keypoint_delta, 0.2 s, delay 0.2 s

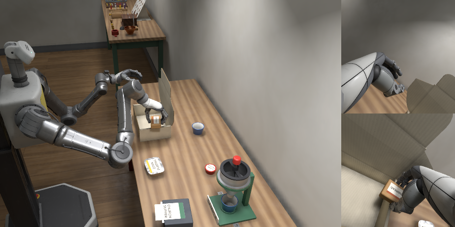R -70 905 1320, 0 100 0, 100 0 8, 51, tips 13 18 134, 25 85 135, 7 85 135, -11 85 131. L -191 832 1675, 91 16 -38, -40 23 -89, 25, tips 15 -30 134, 25 -71 135, 7 -72 136, -11 -72 131. Base. Camera 1832, 1 55 84, 100 -1 0

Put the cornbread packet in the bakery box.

R495496562513500504483501497t501512499i500493499m500496499r500498500 L500500501501500503498502495t500500500i500500500m500500499 B500500500
